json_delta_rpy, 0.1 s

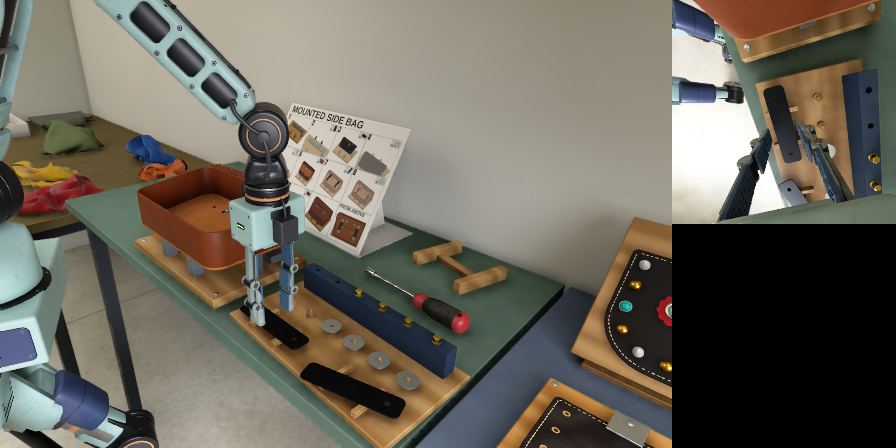R 423 -135 60, 0 0 -100, 93 37 0, 45. Base. Camera 276 -727 477, 36 84 -41, 92 -39 2

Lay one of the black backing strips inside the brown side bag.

{"arm": {"position": {"x": 0.1, "y": 0.1, "z": -0.6}}}
